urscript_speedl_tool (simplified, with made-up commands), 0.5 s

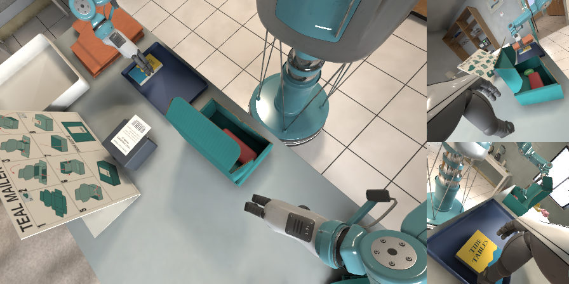R -360 613 506, 2 100 3, 72 0 -70, 87, tips 15 -4 124, 21 98 126, 4 98 125. L 55 493 5, -12 98 17, 95 16 -26, 61, tips 15 -8 124, 21 -85 126, 4 -85 125. Base. Camera 1463, -15 94 30, 99 15 0

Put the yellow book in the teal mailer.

right: speedl(in_tool([-0.003, -0.003, 0.056, 0.00, 0.00, 0.00]), a=5)
right: rq_move(24)
right: set_thumb([0.000, 0.000, 0.000])
right: set_index([0.000, 0.000, 0.000])
right: set_middle([0.000, 0.000, 0.000])
left: speedl(in_tool([0.000, 0.000, 0.000, 0.00, 0.00, 0.00]), a=5)
left: rq_move(91)
left: set_thumb([0.000, 0.000, 0.000])
left: set_index([0.000, 0.000, 0.000])
left: set_middle([0.000, 0.000, 0.000])
set_base([0.000, 0.000, 0.000])
